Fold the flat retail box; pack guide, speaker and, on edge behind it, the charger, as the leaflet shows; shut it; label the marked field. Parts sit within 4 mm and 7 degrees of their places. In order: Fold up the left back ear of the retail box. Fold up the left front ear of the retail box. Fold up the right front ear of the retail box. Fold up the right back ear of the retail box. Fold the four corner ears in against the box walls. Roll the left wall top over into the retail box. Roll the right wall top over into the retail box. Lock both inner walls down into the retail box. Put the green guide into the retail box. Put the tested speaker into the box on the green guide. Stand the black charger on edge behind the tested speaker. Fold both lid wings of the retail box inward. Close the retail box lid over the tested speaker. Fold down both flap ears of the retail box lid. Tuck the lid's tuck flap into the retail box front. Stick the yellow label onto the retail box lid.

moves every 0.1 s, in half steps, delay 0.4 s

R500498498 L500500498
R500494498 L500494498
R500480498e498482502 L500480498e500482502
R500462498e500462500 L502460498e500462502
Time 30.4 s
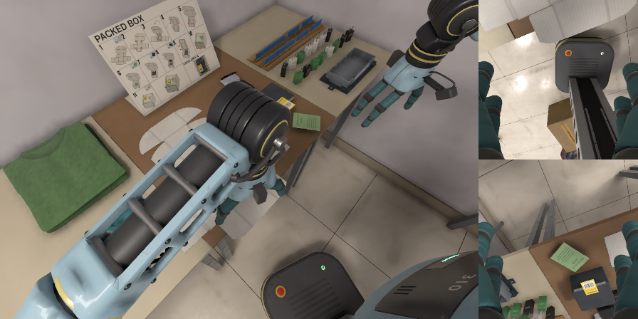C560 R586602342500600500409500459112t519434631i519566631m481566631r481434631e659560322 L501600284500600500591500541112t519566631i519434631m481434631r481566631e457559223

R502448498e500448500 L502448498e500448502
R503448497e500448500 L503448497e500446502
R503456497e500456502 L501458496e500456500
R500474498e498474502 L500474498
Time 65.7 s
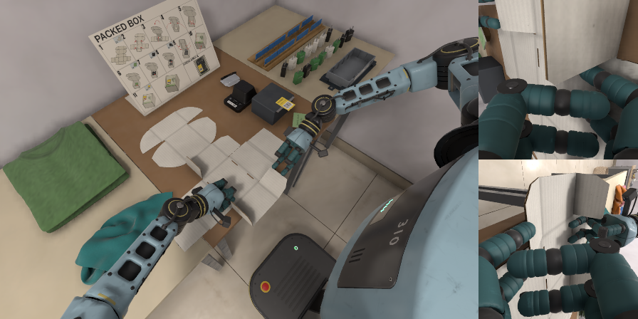C560 R526648326439548438466413465000t518475631i519479585m481479585r481474632e626584358 L490656311555562555456578455000t518526630i519521584m481521584r481523631e448579218

R510532512508500492500t501489502
Rt500499501 Lt501526500
Rt500505501
hold
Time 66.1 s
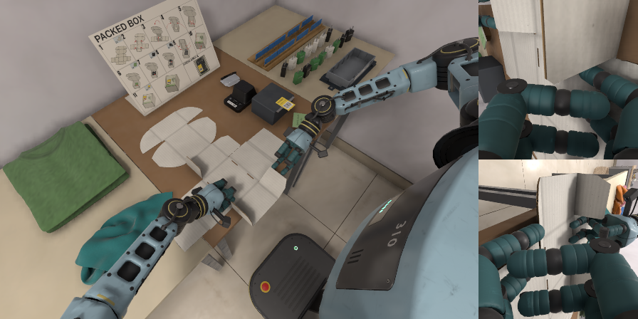C560 R527650326439550438465414464000t518477629i519479585m481479585r481476632e626584358 L490656311555562556457578455000t518526630i519521584m481521584r481523631e448579218

Rt500502500 Lt500525501
hold
Lt499525501
hold
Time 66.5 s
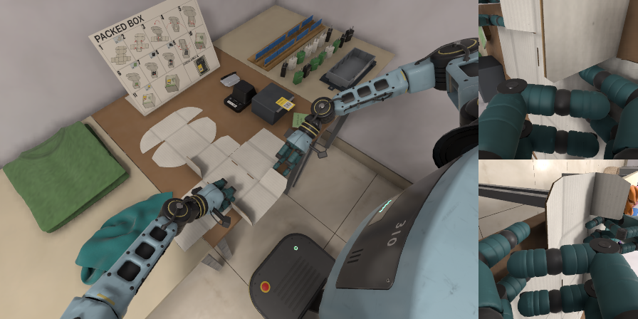C560 R528655328441554440462416461000t519469631i519479585m481479585r481476632e626585358 L490656311555562556457578455000t519526629i519521584m481521584r481523631e448579218

R498498500 Lt499525501
hold
Lt500524501
hold
Lt501524501
hold
R497502497
R493506494502500498500
R490506490
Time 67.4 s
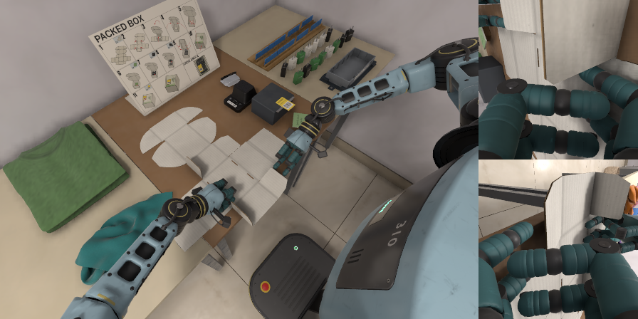C560 R528654328441555440462416461000t519470631i519479585m481479585r481476632e626585358 L490656311555562556457578455000t519526629i519521584m481521584r481523631e448579218

R486504482 Lt501523501
R482498480 Lt500523502
R482490480
R484482482
R483474484498500502500e490492506 Lt499523502
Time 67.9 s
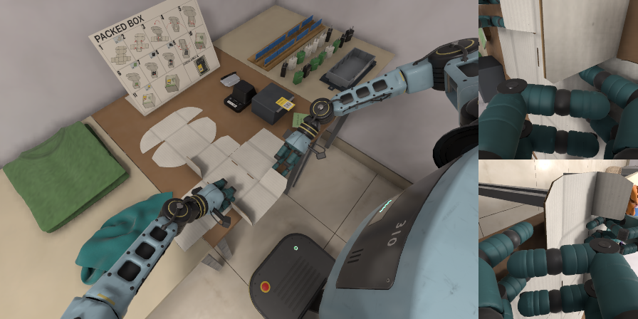C560 R527655327441555441461417460000t519470631i519479585m481479585r481476632e625585359 L490656311555562556457578456000t519526629i519521584m481521584r481523631e448579218

R482470482e492490506
R478466479e488488508
R475466474
R468468468
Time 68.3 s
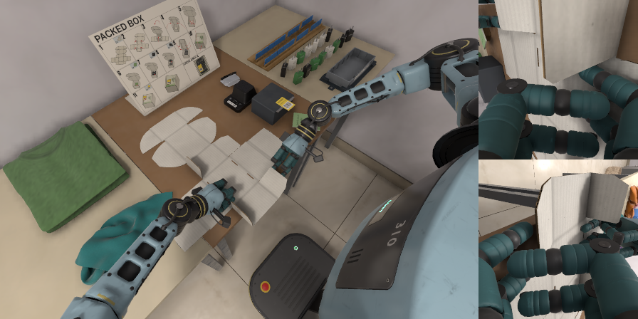C560 R524653323441555441461417460000t519470631i519479585m481479585r481475632e623585359 L490656311555562556457578456000t519525629i519521584m481521584r481523631e448579218

R463474463 Lt501524501
R460484458
R459498456 Lt502524501
R461514456
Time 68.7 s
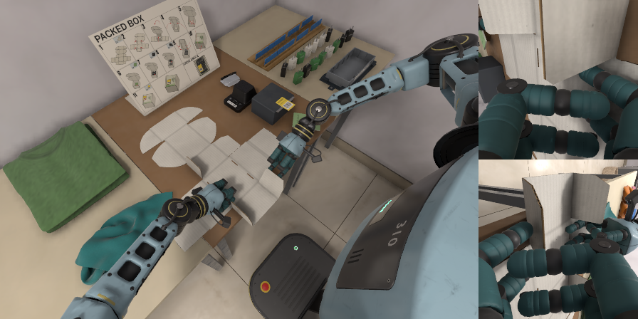C560 R520647319441555440462416461000t519470631i519479585m481479585r481474632e620584361 L490656311555562556457578455000t518525629i519521584m481521584r481523631e448579218

R465526463
R474536472 Lt500524501
R482538480 Lt499523501
R490536488 Lt498523501
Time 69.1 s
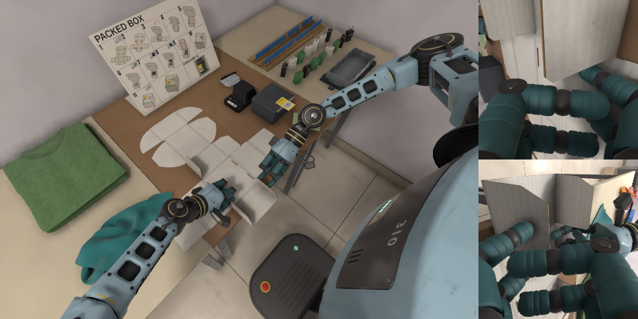C560 R512646312441554440462416461000t519470631i519479585m481479585r481474632e612585363 L490656311555562556457578456000t519526629i519521584m481521584r481523631e448579218

R495528495 Lt498523502
R498520500 Lt498523502
R498514500t499499501
Lt500523502
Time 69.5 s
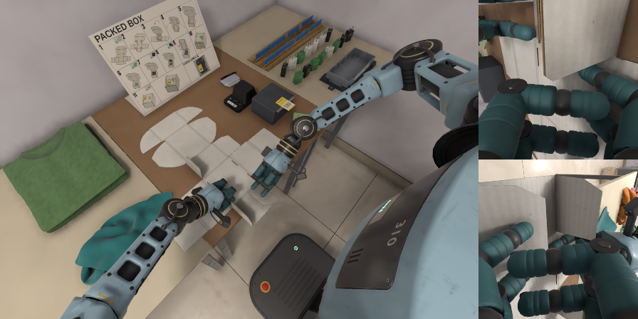C560 R509652308441554440462416461000t519470631i519479585m481479585r481475632e606589362 L490656311555562556457578456000t519525629i519521584m481521584r481523631e448579218

R498490500t499496502 Lt501523502
R498462500502500498500t500492502 Lt503523502
R502432502505500497500t501490501 Lt503523502
R510410508505500497500t501493499
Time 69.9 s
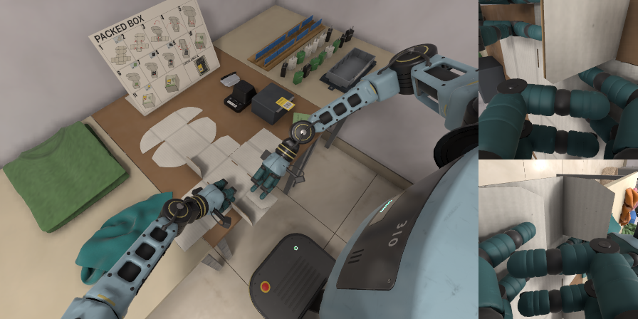C560 R509654308441554440462416461000t518474631i519479585m481479585r481475632e606591362 L490656311555562556457578455000t518526629i519521584m481521584r481523631e448579218

R522412519505500495500t501501499
R534426532508500492500t500505499 Lt500524501
R532450532506500491500t500506499 Lt499524501
R520472521 Lt498525501
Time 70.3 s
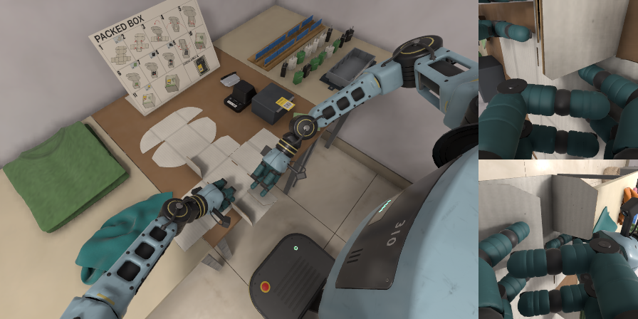C560 R509647308442556441461417460000t518465632i519479585m481479585r481475632e606586363 L490656311555562556457579456000t520525629i519521584m481521584r481523631e448579218

Lt497525501
hold
hold
Lt500524501
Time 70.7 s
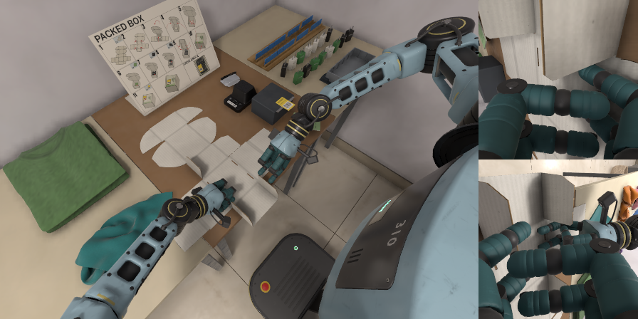C560 R514635314444561444457421457000t519469631i519479585m481479585r481475632e614577364 L490656311555562556457579456000t519525629i519521584m481521584r481523631e448579218

Lt502524501
Lt503524501
R500502500 Lt504524501
hold
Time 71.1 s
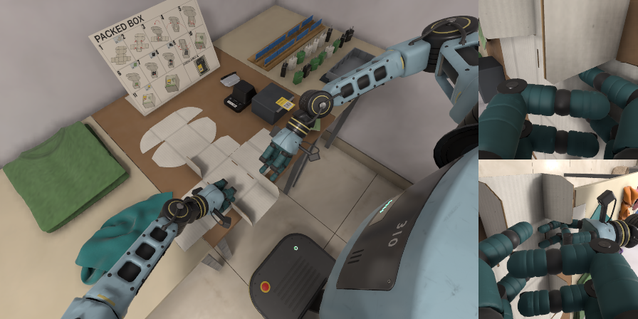C560 R514634314444561444457421457000t519470631i519479585m481479585r481475632e615576364 L490656311555562556457578455000t517526629i519521584m481521584r481523631e448579218

Lt502524501
Lt499524501
Lt497524501
Lt496524501
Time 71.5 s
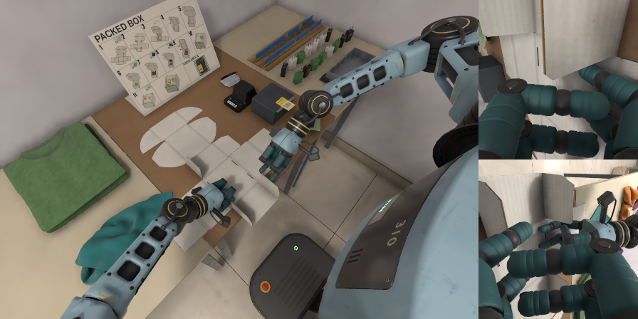C560 R514635314445561444457421457000t519470631i519479585m481479585r481475632e615576364 L489656311555562556457578456000t520525629i519521584m481521584r481523631e448579218

R497500505 L503512497t496524501
R483506541 L500502498t497523501
R466512580 L498492502t499523502
R454514606500500502500 L492486506t502522502
R450514614 L485484511t505519502
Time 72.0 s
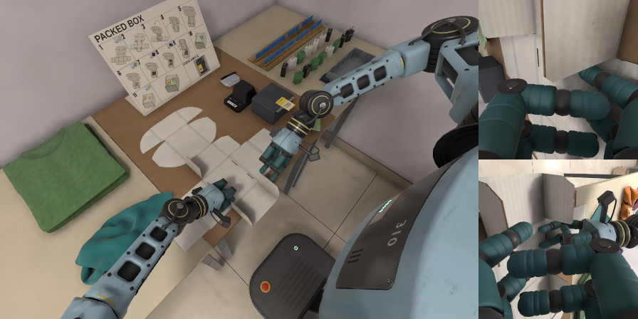C560 R515634314444561444457421457000t519470631i519479585m481479585r481475632e615576364 L490656311555562556457578456000t518526629i519521584m481521584r481523631e448579218

R452514614499500504500 L478492518t506515501
R452514614 L474498523t505507501
R452514614 L471504528t501498501
R452518612500502502500 L469506530t496490500
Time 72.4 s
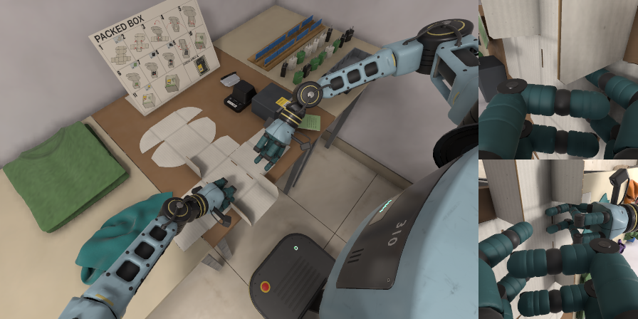C560 R510636326445561443457421457000t519470631i519479585m481479585r481475632e612578364 L490655312555562556457579455000t517533631i519521584m481521584r481523631e448578218

R456532603502502500500 L469506530t493485498
R463550584502502498500 L471502530t494486497
R474572550507502495500 L471500528t498497499
R486584517510502494500 L474502525t501505500
